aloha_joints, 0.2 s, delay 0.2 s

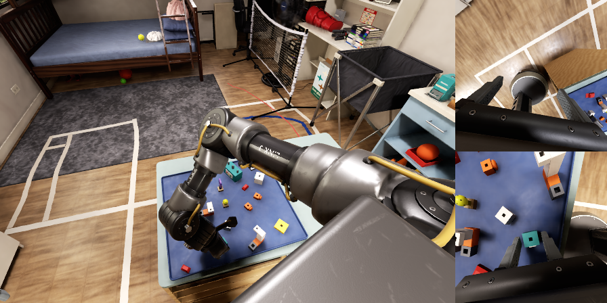R joints 76 2 -133 102 -70 -19 102, 362 -183 37, 2 -34 -94, -100 -5 0, 41. L joints 117 48 -126 133 -67 3 -162, 399 320 299, 0 -1 -100, 48 -88 1, 110. Torso joints 801. Base. Camera 117 -45 778, 58 -39 -72, -56 -83 0
[2.040, 0.840, -2.195, 2.313, -1.166, 0.057, -2.829, 1.00, 1.320, 0.036, -2.326, 1.773, -1.229, -0.340, 1.773, 0.38, 0.801, 0.000, 0.000, 0.000]

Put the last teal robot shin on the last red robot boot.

[2.040, 0.840, -2.195, 2.313, -1.166, 0.057, -2.829, 1.00, 1.319, 0.035, -2.324, 1.773, -1.230, -0.339, 1.774, 0.01, 0.801, 0.000, 0.000, 0.000]
